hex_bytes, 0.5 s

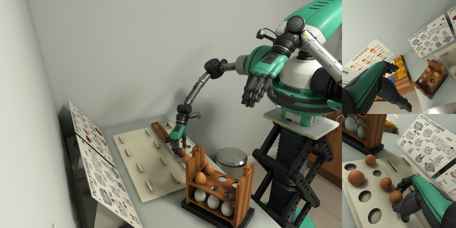R 21 776 1125, 14 98 -11, -61 0 -80, 32, tips 15 24 124, 24 71 125, 6 71 125, -10 40 58, -21 40 53. L 261 318 740, 0 100 0, 84 0 54, 96, tips 15 12 123, 21 -106 124, 4 -106 125, -13 -107 122, -28 -104 102. Base. Camera 829, -2 44 90, 100 4 0

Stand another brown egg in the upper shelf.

BEB8FE556849810779D0A8057F98007F880380480180D8007FC81A7F07FA80B7F2800800800800800800000800800800800800800800800800800800800800800800800800800
